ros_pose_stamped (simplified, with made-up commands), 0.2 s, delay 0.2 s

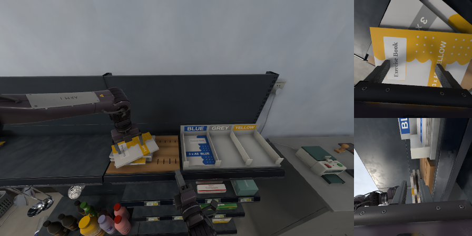R 414 -20 1100, 96 29 -2, -2 -1 -100, 26. L 558 215 1126, 0 0 -100, 47 -89 0, 100. Base. Camera 142 -4 1595, 82 -4 -58, -4 -100 0
right_pose: {position: {x: 0.4139, y: -0.0198, z: 1.1005}, orientation: {x: -0.573, y: 0.424, z: -0.418, w: 0.563}}
right_gripper: {position: 0.0265}
left_pose: {position: {x: 0.5579, y: 0.2148, z: 1.1258}, orientation: {x: 0.971, y: 0.240, z: 0.000, w: 0.000}}
left_gripper: {position: 0.1000}
base: {forward: 0.0000, left: 0.0000, turn_left: 0.000}

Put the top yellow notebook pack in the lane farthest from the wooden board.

right_pose: {position: {x: 0.4075, y: 0.0246, z: 1.1061}, orientation: {x: -0.587, y: 0.397, z: -0.394, w: 0.585}}
left_pose: {position: {x: 0.5559, y: 0.2127, z: 1.1230}, orientation: {x: 0.999, y: -0.048, z: 0.000, w: 0.000}}
base: {forward: -0.0001, left: 0.0000, turn_left: 0.000}
